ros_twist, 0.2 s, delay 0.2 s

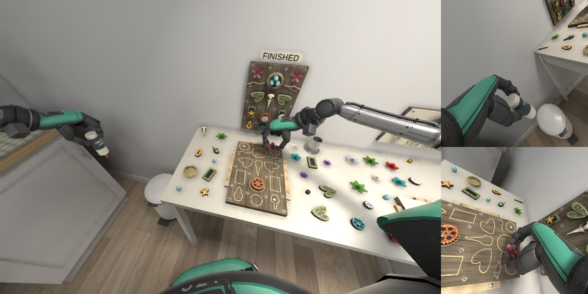R 467 -309 89, -2 1 -100, 75 66 0, 33, tips 15 22 124, 24 69 126, 6 71 125, -10 41 61, -22 41 55. L 570 332 146, 14 -11 -98, -75 64 -18, 28, tips 16 -25 124, 24 -68 126, 6 -68 125, -10 -43 56, -22 -42 51. Base. Head -12 42. Camera 112 -18 497, 68 -15 -72, -21 -98 1

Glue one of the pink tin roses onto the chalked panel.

right_twist: {linear: {x: 0.132, y: 0.147, z: -0.072}, angular: {x: -0.01, y: 0.00, z: 0.24}}
right_gripper: {position: 0.018}
right_thumb: {thumb_x: 0.000, thumb_y: 0.000, thumb_z: 0.000}
right_index: {index_x: 0.000, index_y: 0.000, index_z: 0.000}
right_middle: {middle_x: 0.000, middle_y: 0.000, middle_z: 0.000}
right_ring: {ring_x: 0.000, ring_y: 0.000, ring_z: 0.000}
right_little: {little_x: 0.000, little_y: 0.000, little_z: 0.000}
left_twist: {linear: {x: 0.000, y: 0.000, z: 0.000}, angular: {x: 0.00, y: 0.00, z: 0.00}}
left_gripper: {position: 0.014}
left_thumb: {thumb_x: 0.000, thumb_y: 0.000, thumb_z: 0.000}
left_index: {index_x: 0.000, index_y: 0.000, index_z: 0.000}
left_middle: {middle_x: 0.000, middle_y: 0.000, middle_z: 0.000}
left_ring: {ring_x: 0.000, ring_y: 0.000, ring_z: 0.000}
left_little: {little_x: 0.000, little_y: 0.000, little_z: 0.000}
cmd_vel: {linear: {x: 0.000, y: 0.000}, angular: {z: 0.00}}
head: {pan: 0.00, tilt: 0.00}
